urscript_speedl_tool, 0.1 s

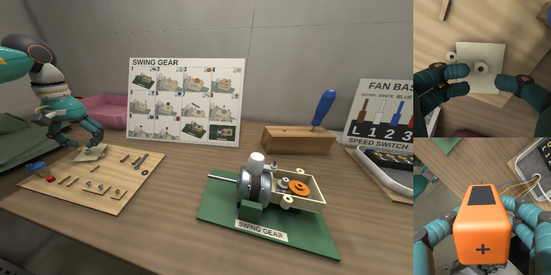R 352 -41 105, 0 100 -1, 80 0 60, 36, tips 0 -26 145, 12 26 146, -12 26 146. L -365 240 335, 0 100 0, -99 0 -16, 26, tips 0 22 129, 12 -21 131, -12 -21 131. Base. Head 5 32. Camera 286, 0 53 85, 100 0 0

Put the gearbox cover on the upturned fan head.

speedl(in_tool([0.000, 0.000, 0.000, 0.00, 0.00, 0.00]), a=5) # right
rq_move(213) # right
set_thumb([0.000, 0.000, 0.000]) # right
set_index([0.000, 0.000, 0.000]) # right
set_middle([0.000, 0.000, 0.000]) # right
speedl(in_tool([0.003, -0.001, 0.020, 0.00, 0.00, 0.00]), a=5) # left
rq_move(201) # left
set_thumb([0.000, 0.000, 0.000]) # left
set_index([0.000, 0.000, 0.000]) # left
set_middle([0.000, 0.000, 0.000]) # left
set_base([0.000, 0.000, 0.00])
set_head([0.00, 0.00])
